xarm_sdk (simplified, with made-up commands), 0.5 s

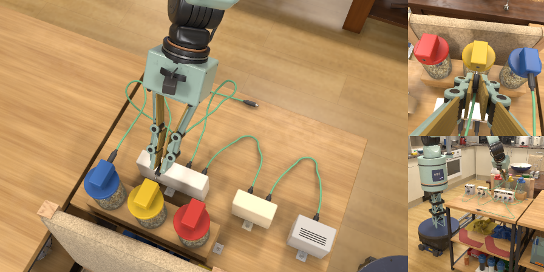R 729 386 953, -28 55 -79, 89 45 0, 11. Base. Camera 381 518 1795, 36 -25 -90, -63 -78 -3
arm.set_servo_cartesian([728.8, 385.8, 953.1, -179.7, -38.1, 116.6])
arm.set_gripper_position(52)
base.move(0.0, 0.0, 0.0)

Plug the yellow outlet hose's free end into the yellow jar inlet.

arm.set_servo_cartesian([724.8, 395.5, 953.0, -180.3, -39.6, 116.5])
arm.set_gripper_position(0)
